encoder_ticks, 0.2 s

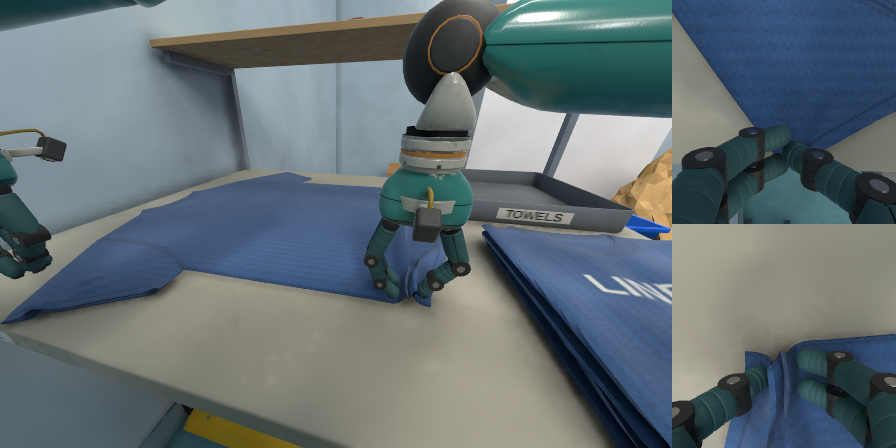R joints 87 34 -67 103 72 -93 -5, 427 -11 16, 0 0 -100, 2 100 0, 18, tips 0 -18 143, 12 17 145, -12 17 145. L joints 116 3 120 130 -81 -80 -20, 313 429 54, 1 -1 -100, -1 -100 1, 0, tips 0 8 143, 12 -3 146, -12 -3 146. Torso joints 423. Base. Head 14 26. Camera 190 23 207, 87 22 -43, 25 -97 0
3034,2439,1286,3220,2868,989,1995,18,0,-18,143,12,17,145,-12,17,145,3373,2085,3417,3527,1125,1141,1816,0,0,8,143,12,-3,146,-12,-3,146,423,0,0,2048,2210,2341

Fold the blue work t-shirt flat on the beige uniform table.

3033,2437,1284,3218,2868,990,1994,48,0,-34,145,12,32,147,-12,32,147,3374,2085,3416,3527,1124,1140,1817,0,0,-18,127,12,18,133,-12,18,133,423,0,0,2048,2209,2340
